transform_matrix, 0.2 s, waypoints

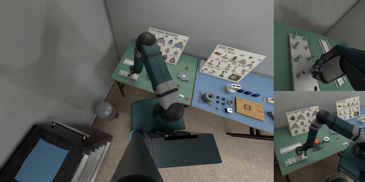R 561 180 48, 0 0 -100, 95 31 0, 5, tips 15 35 124, 24 55 126, 6 57 125. Base. Camera -4 169 926, 36 -2 -93, -7 -100 0
matrix: -0.314 0.949 0.001 0.561 0.949 0.314 -0.002 0.180 -0.002 0.000 -1.000 0.048; gripper: 0.005; thumb: 0.015 0.035 0.124; index: 0.024 0.055 0.126; middle: 0.006 0.057 0.125
base: 0.000 0.000 0.000

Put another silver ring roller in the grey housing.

gripper: 0.000; thumb: 0.015 0.036 0.125; index: 0.024 0.051 0.125; middle: 0.006 0.052 0.126
